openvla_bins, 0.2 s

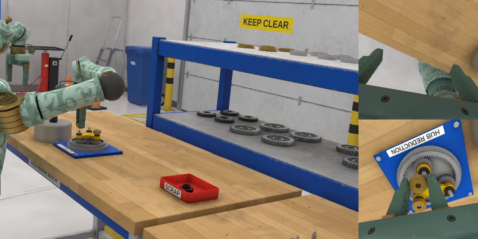R -372 16 1953, -9 98 19, -45 -21 87, 28. L -709 -168 2269, -9 98 20, 76 20 -62, 110. Base. Camera 537, 9 -98 -19

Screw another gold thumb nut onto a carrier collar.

124 126 134 133 69 116 0 128 128 128 128 128 128 255 128 128 128
